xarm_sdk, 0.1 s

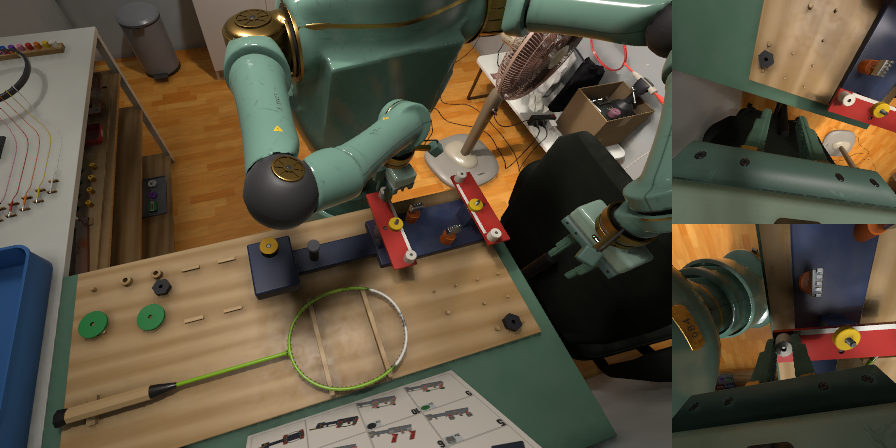R 274 -43 114, 0 0 -100, 100 4 0, 21. L 576 168 193, 0 1 -100, -100 1 0, 35. Base. Camera 631 -325 733, -45 21 -87, 37 93 3
right.set_servo_cartesian([273.7, -43.0, 114.2, -179.9, 0.2, 92.4])
right.set_gripper_position(163)
left.set_servo_cartesian([576.0, 168.0, 192.6, 179.9, 0.6, -90.4])
left.set_gripper_position(273)
base.move(0.0, 0.0, 0.0)

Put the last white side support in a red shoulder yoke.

right.set_servo_cartesian([272.9, -42.8, 113.8, -179.8, 0.2, 92.4])
right.set_gripper_position(271)
left.set_servo_cartesian([576.1, 168.1, 192.5, 179.9, 0.6, -90.4])
base.move(0.0, -0.1, 0.0)
